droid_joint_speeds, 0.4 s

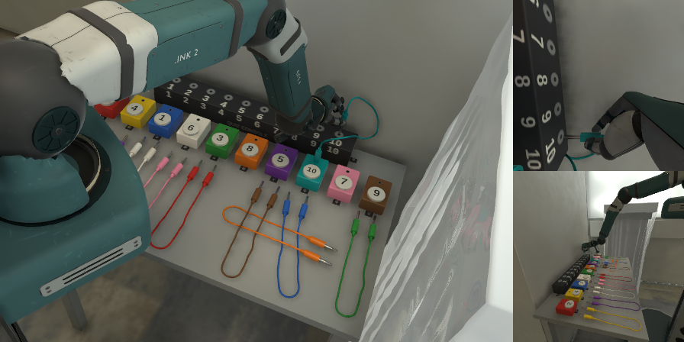R joints -13 91 66 -44 -47, 762 142 841, 66 -30 -68, 62 74 27, 3, tips 16 34 124, 16 60 125, 7 45 63. Torso joints 831. Base. Camera -12 -411 1653, 46 48 -75, 79 -60 9

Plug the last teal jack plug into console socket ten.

[0.00, 0.08, -0.10, 0.03, -0.01, 1.00, 0.000, 0.000, 0.000, 0.000, 0.000, 0.000, 0.000, 0.000, 0.000, 0.000, 0.000, 0.000, 0.000]
